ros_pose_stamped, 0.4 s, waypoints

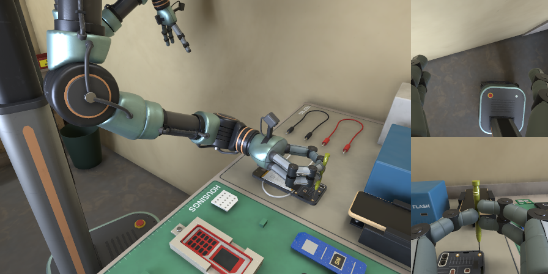R 329 -523 83, 29 -96 -1, -96 -29 1, 0, tips 0 -10 130, 12 6 131, -12 6 131. L 440 242 161, 37 0 -93, 0 -100 0, 126, tips 0 75 145, 12 -74 147, -12 -74 147. Base. Camera -75 -741 398, 47 72 -51, 84 -55 0
right_pose: {position: {x: 0.3294, y: -0.5231, z: 0.0833}, orientation: {x: 0.572, y: -0.420, z: 0.563, w: 0.423}}
right_gripper: {position: 0.0000}
right_thumb: {thumb_x: 0.0000, thumb_y: -0.0101, thumb_z: 0.1302}
right_index: {index_x: 0.0115, index_y: 0.0059, index_z: 0.1310}
right_middle: {middle_x: -0.0115, middle_y: 0.0058, middle_z: 0.1312}
left_pose: {position: {x: 0.4400, y: 0.2419, z: 0.1606}, orientation: {x: -0.982, y: 0.000, z: -0.189, w: 0.002}}
left_gripper: {position: 0.1261}
left_thumb: {thumb_x: 0.0000, thumb_y: 0.0751, thumb_z: 0.1454}
left_index: {index_x: 0.0115, index_y: -0.0741, index_z: 0.1465}
left_middle: {middle_x: -0.0115, middle_y: -0.0741, middle_z: 0.1465}
base: {forward: 0.0000, left: 0.0000, turn_left: 0.000}

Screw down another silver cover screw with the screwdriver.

right_pose: {position: {x: 0.3338, y: -0.5241, z: 0.0885}, orientation: {x: 0.665, y: -0.239, z: 0.663, w: 0.248}}
right_thumb: {thumb_x: 0.0000, thumb_y: 0.0069, thumb_z: 0.1201}
right_index: {index_x: 0.0115, index_y: -0.0118, index_z: 0.1169}
right_middle: {middle_x: -0.0115, middle_y: -0.0122, middle_z: 0.1150}
left_pose: {position: {x: 0.4395, y: 0.2420, z: 0.1607}, orientation: {x: -0.982, y: 0.000, z: -0.189, w: 0.002}}
base: {forward: 0.0000, left: 0.0001, turn_left: 0.000}
